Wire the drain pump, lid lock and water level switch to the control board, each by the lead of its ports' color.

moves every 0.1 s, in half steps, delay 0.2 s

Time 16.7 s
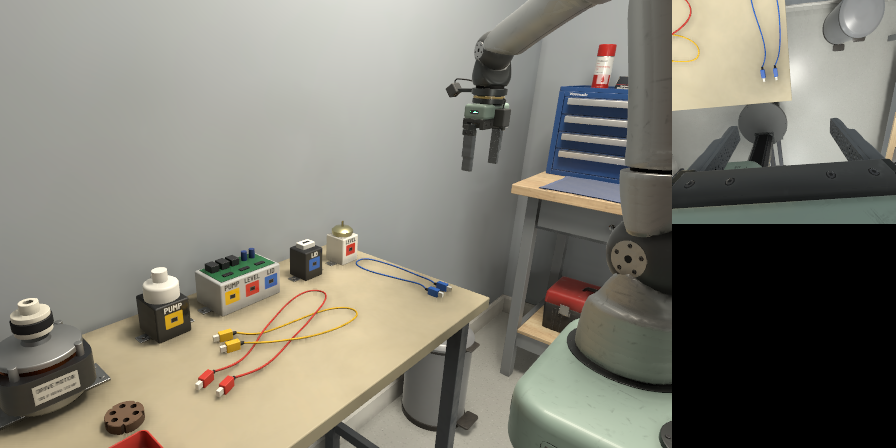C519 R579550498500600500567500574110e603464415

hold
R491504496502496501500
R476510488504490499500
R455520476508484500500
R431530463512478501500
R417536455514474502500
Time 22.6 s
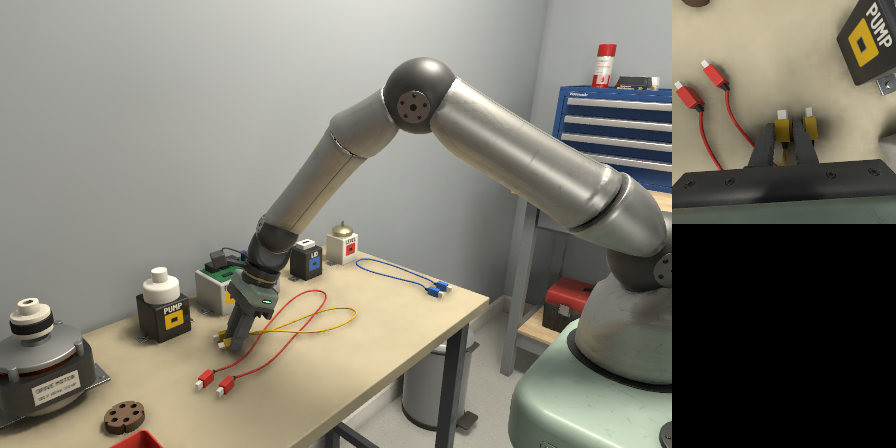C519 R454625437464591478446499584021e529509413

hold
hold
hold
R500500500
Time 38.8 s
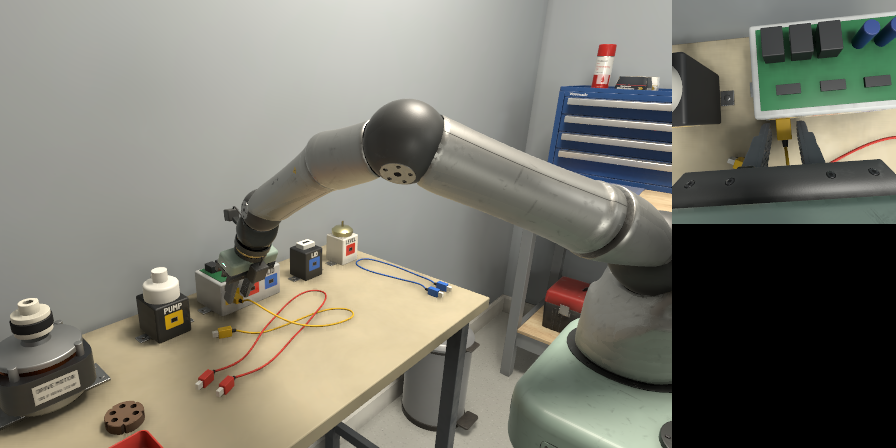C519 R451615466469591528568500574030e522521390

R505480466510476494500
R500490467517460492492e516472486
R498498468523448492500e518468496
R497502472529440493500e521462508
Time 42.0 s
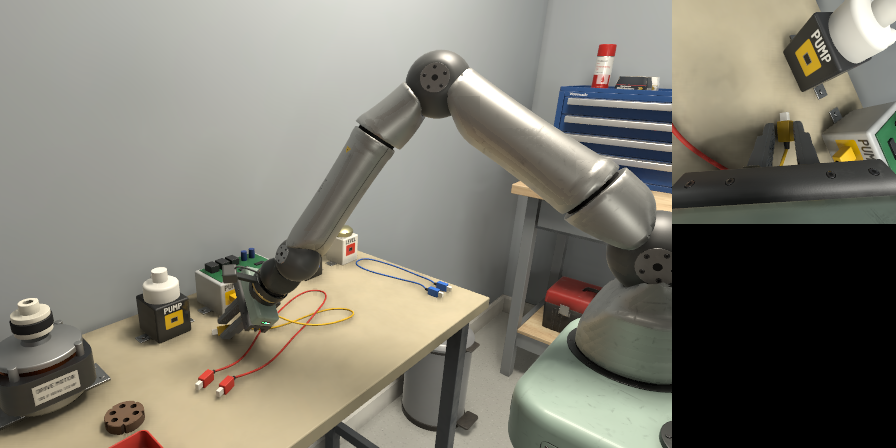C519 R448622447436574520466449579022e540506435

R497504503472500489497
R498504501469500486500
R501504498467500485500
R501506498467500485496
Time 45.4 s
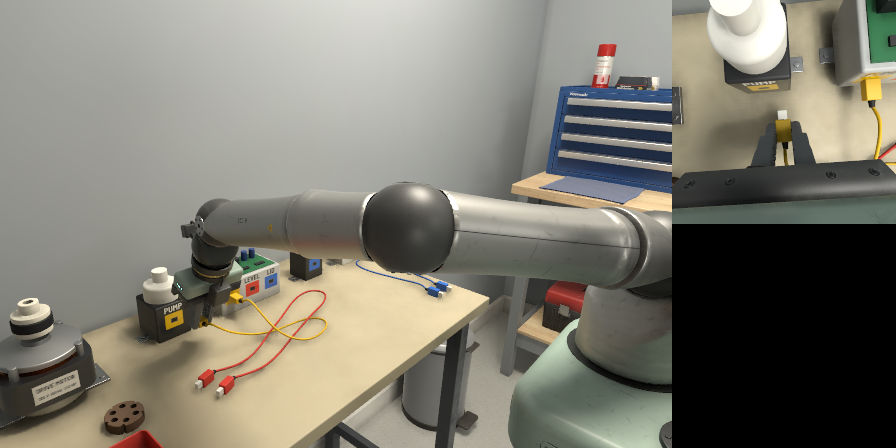C519 R439615439472593524567501575017e521544365

hold
hold
hold
hold
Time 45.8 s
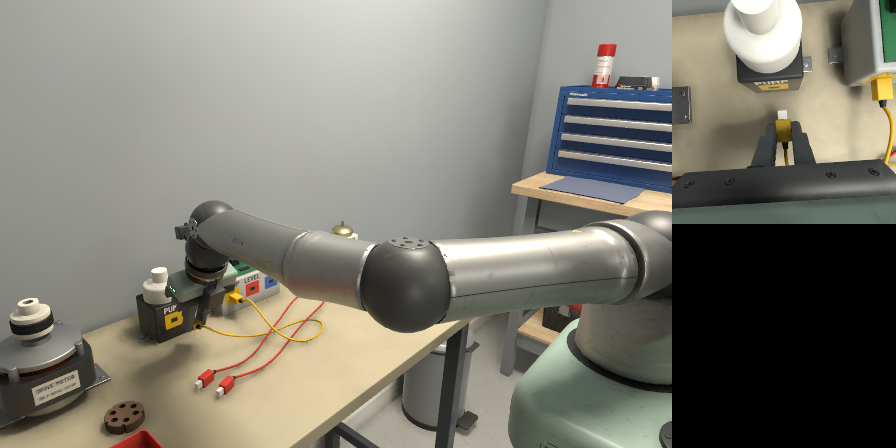C519 R437615437471593524566501575017e521554362

hold
hold
R499500502
hold
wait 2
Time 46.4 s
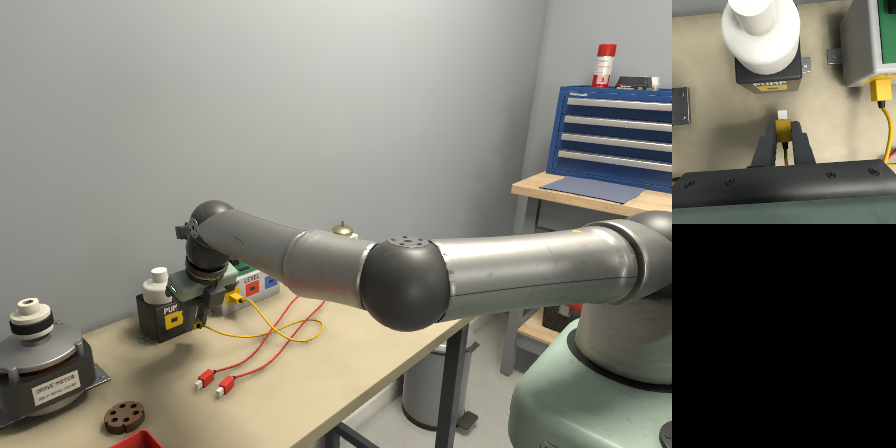C519 R437615438471593524566501575017e521554362

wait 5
R499502498
hold
R500500500
hold
hold
hold
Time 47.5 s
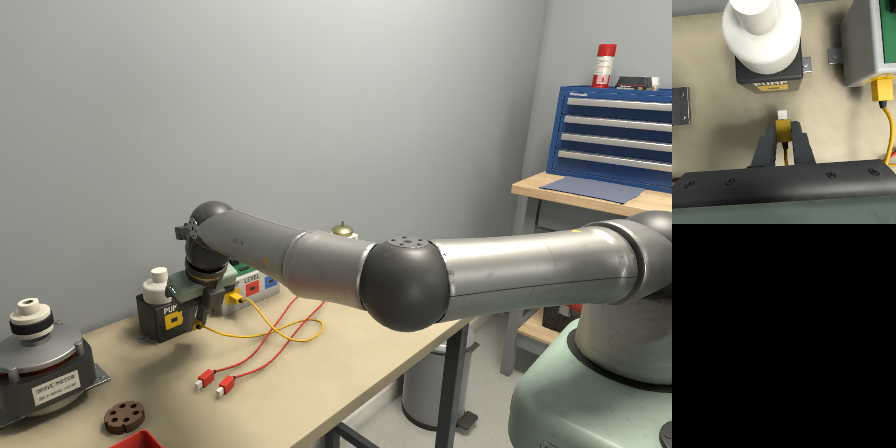C519 R437615437471593524566501575017e521554363

hold
R498500499
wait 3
R500502500
Re501514498
hold
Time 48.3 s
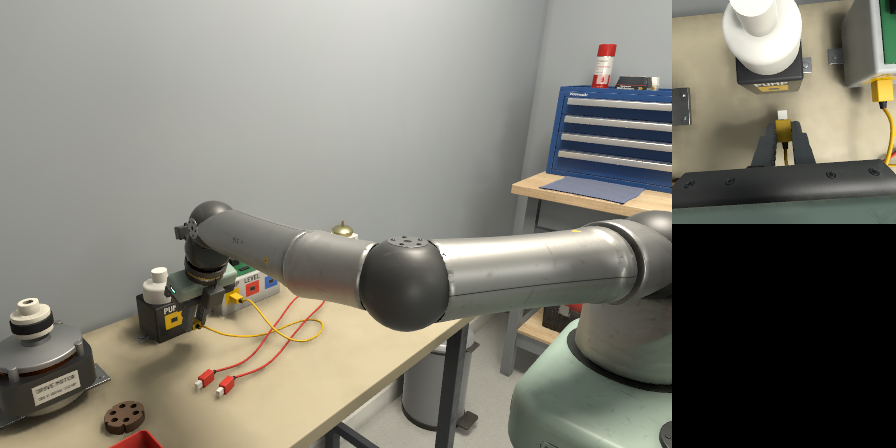C519 R437615437471593524566501575017e521554363

R499500498
hold
R500500500
hold
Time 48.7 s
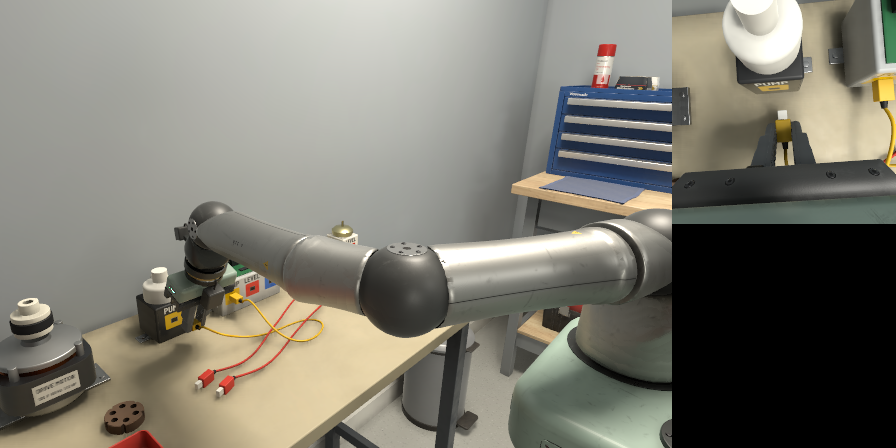C519 R437615437471593524566501575017e521556363

R500500500
R499500498500498500500
hold
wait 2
R498500499
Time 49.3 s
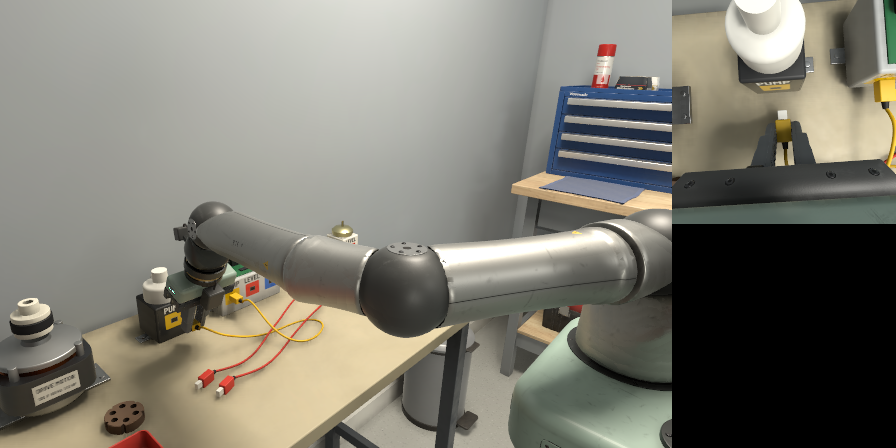C519 R437615437471593524566501575017e521556362

hold
hold
R500500500
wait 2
R514492487
R532478473501498502500e521490452
R555460457508492510500e541484414
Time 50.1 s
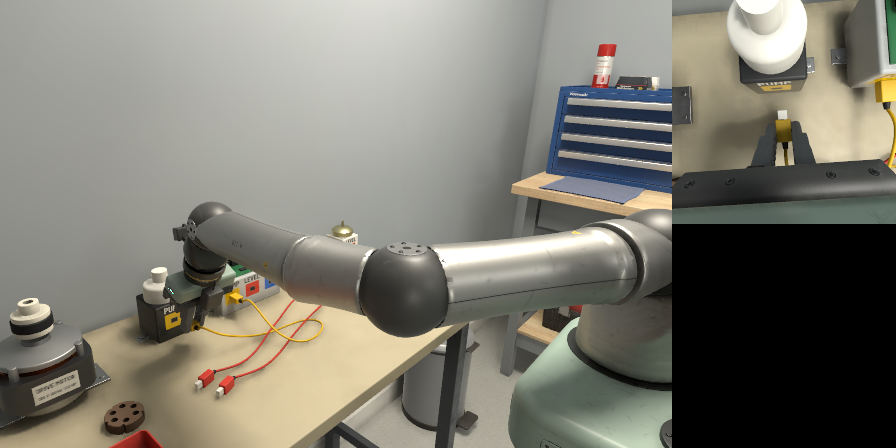C519 R436615437471593524566501575017e521556363

R573446449514486516500e562480388
R581442451518484519500e576482385
R575448458517482521500e575486402
R556460469516484519500e562492428
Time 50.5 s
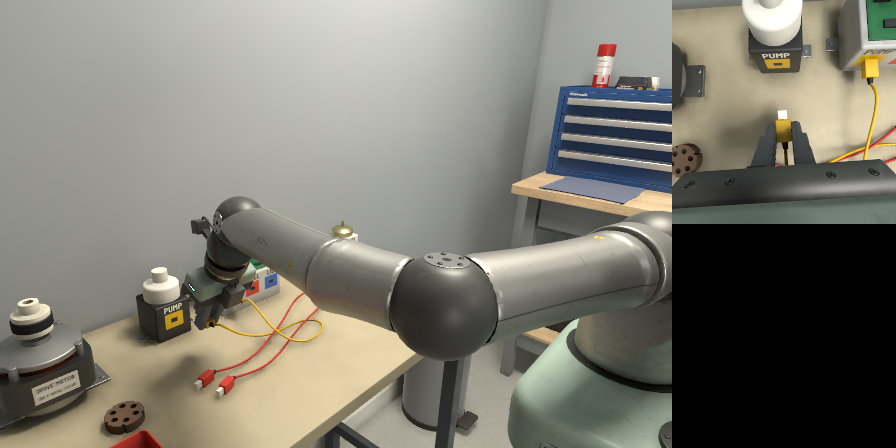C519 R448607428463589527561502579017e530552345

R536474481511490513500e540502457
R516488494504494507500e520504478
R504496499501498502500e505498495
hold
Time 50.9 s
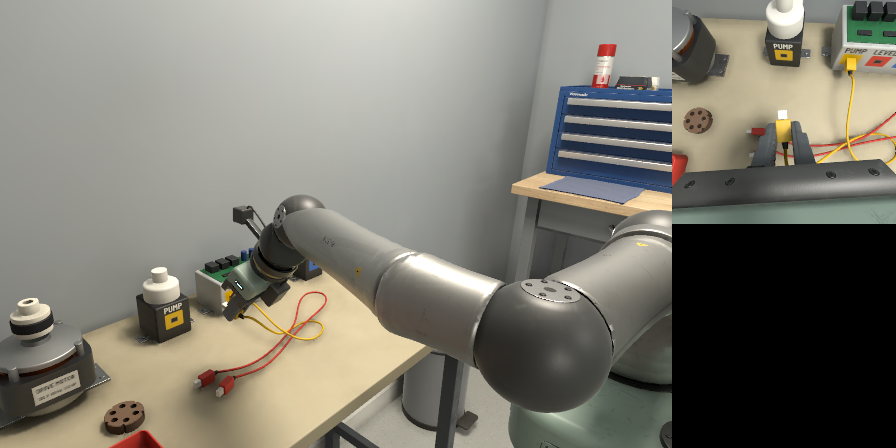C519 R460598421448579531551500586017e543551329

hold
hold
R500502500
Re501462504
Re503420511
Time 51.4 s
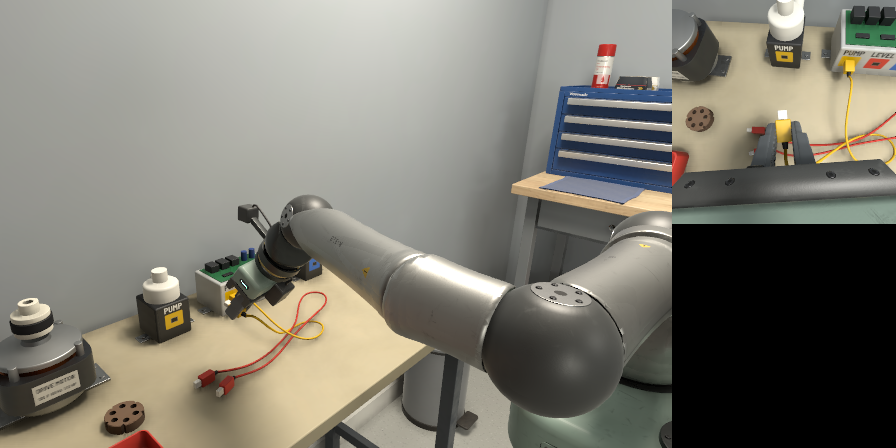C519 R461597421447579531551500586017e544550328

Re506406518
Re507410522
Re507412529
Re505414536
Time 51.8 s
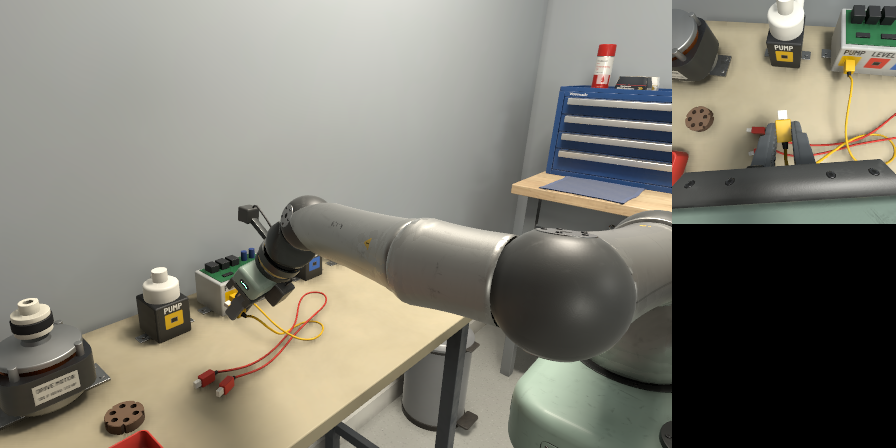C519 R461598421446579531551500586017e544537330

Re506418541
Re506422547
Re507428552
Re506432555
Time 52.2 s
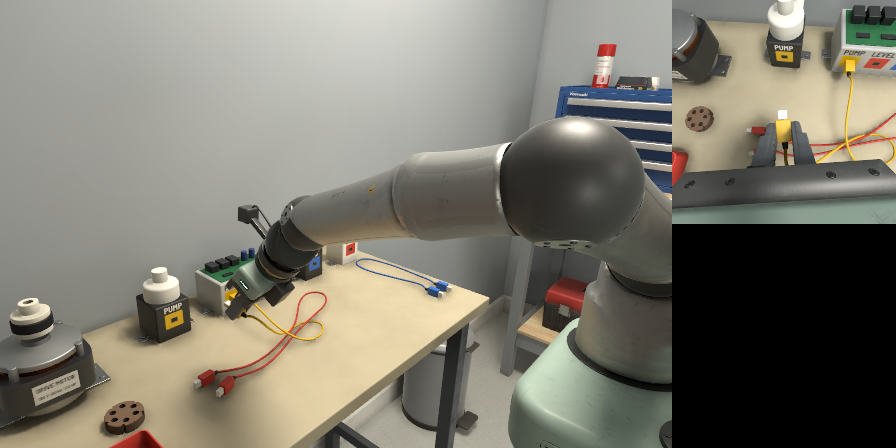C519 R461598421446578531551500586017e546518338

Re506438557
Re505444559
Re507448562
Re504464549
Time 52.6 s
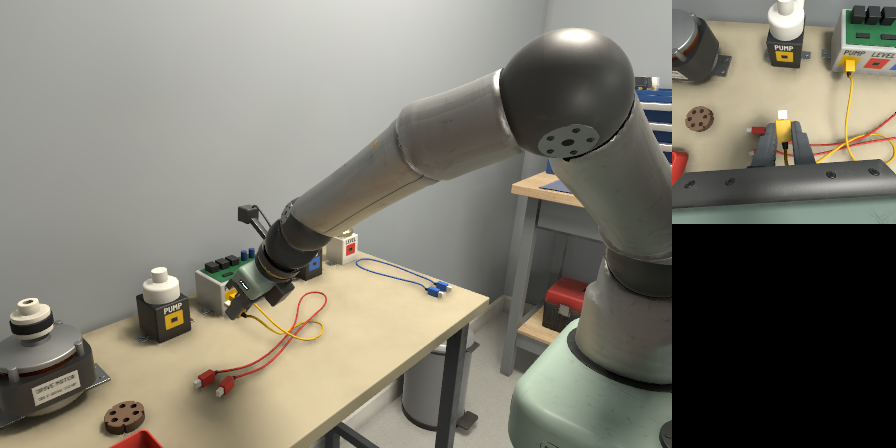C519 R461598421446578531551500586017e547503350

hold
hold
hold
R494504500503500503500
